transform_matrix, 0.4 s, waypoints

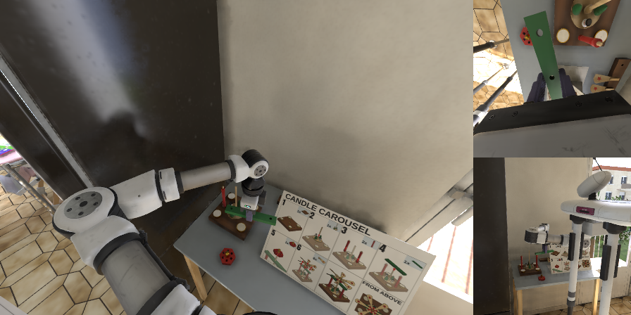R 612 103 984, -1 -1 -100, 100 3 -1, 27. Base. Camera 253 29 1492, 77 27 -58, 33 -94 0
matrix: -0.035 0.999 -0.009 0.612 0.999 0.035 -0.008 0.103 -0.008 -0.010 -1.000 0.984; gripper: 0.027
base: 0.000 0.000 0.000

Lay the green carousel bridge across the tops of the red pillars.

matrix: -0.157 0.988 -0.006 0.710 0.988 0.157 -0.006 0.190 -0.005 -0.007 -1.000 1.020; gripper: 0.000
